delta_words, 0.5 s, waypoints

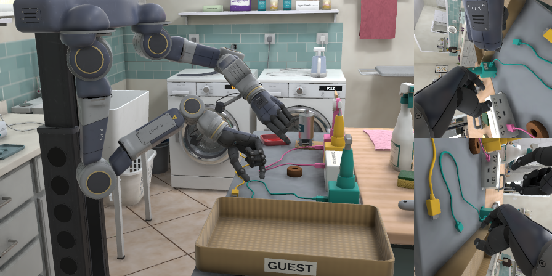R 111 433 1188, 28 71 -64, 91 1 41, 16, tips 15 25 124, 15 69 125, 6 43 74, -10 40 66, -22 39 60. L 208 370 1315, 63 77 1, -5 2 100, 16, tips 15 -25 124, 15 -69 126, 6 -43 74, -10 -41 66, -21 -39 59. Base. Camera 517, -1 27 96, 100 2 0

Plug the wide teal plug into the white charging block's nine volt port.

R right 5 down 26 away 9 tipnear 1 tipright 1 open 1t500501500i500500500m500500500r500500499l500500500 L left 41 up 34 away 162 tipnear 2 ccw 22 tipleft 9 close 1t500500500i500500500m500500500r500500500l501500499 B500500500
